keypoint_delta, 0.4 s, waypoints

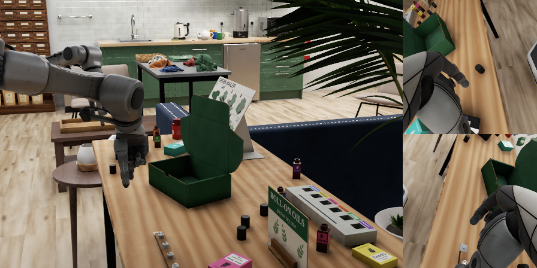R -181 400 1093, 0 99 -15, 4 15 99, 45, tips 12 9 132, 16 93 134, 7 47 80, -11 44 71. L -392 398 1747, -10 98 14, -57 -17 80, 58, tips 10 0 134, 16 -102 135, 7 -47 80, -11 -44 71. Base. Camera 571, 0 26 97, 100 1 0

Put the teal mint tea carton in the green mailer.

R483498465495497490501501498t500500500i500500500m500500500r500500500 L500501500498498504503500497t500500500i500501500m500501499r500500500 B500500500
